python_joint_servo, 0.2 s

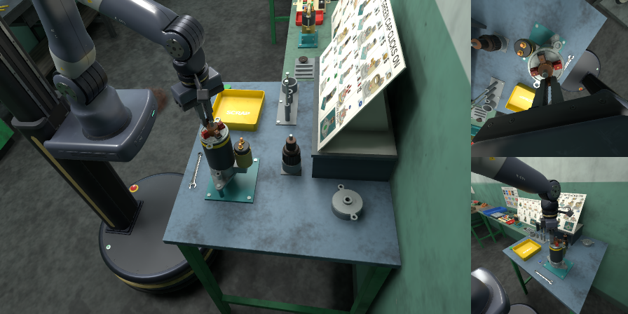R joints 14 22 94 0 64 31, 446 -96 234, 0 0 -100, -71 -71 1, 9. Torso joints 529. Base. Camera 705 -663 793, -22 61 -76, 97 17 -14
arm.servo_j([0.242, 0.389, 1.640, -0.006, 1.115, 0.544])
arm.gripper.move(0.009)
torso.move(0.529)
base.move(0.000, 0.000, 0.000)

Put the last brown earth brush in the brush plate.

arm.servo_j([0.241, 0.396, 1.648, -0.006, 1.100, 0.545])
arm.gripper.move(0.006)
